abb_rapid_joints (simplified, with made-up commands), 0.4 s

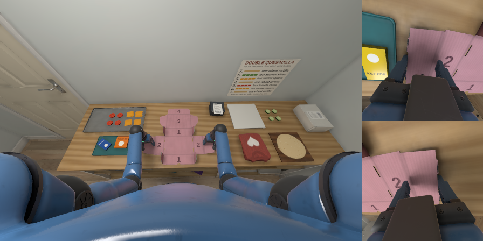R joints 4 5 82 8 -88 -5, 460 -215 26, 0 14 -99, 1 -99 -14, 68. L joints 9 4 83 7 -88 -9, 454 249 27, 1 -13 -99, 1 -99 13, 68. Torso joints 797. Base. Head 0 57. Camera 100 0 910, 54 0 -84, 0 -100 0
T_ROB_R: MoveAbsJ [4.4,4.7,81.9,7.9,-87.5,-5.4], v10, fine, tool0;
T_ROB_R: g_MoveTo 68.1;
T_ROB_L: MoveAbsJ [9.3,4.0,83.1,7.2,-88.0,-9.1], v10, fine, tool0;
T_ROB_L: g_MoveTo 68.5;
Set_torso [797.0];
Set_base [0.0,0.0,0.0];
Set_head [-0.1,57.1];

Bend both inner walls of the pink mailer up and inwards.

T_ROB_R: MoveAbsJ [5.4,4.0,87.6,14.3,-93.1,-5.8], v100, fine, tool0;
T_ROB_R: g_MoveTo 65.8;
T_ROB_L: MoveAbsJ [10.4,3.5,88.5,13.9,-94.1,-9.1], v100, fine, tool0;
T_ROB_L: g_MoveTo 66.2;
Set_base [0.0,0.1,0.0];
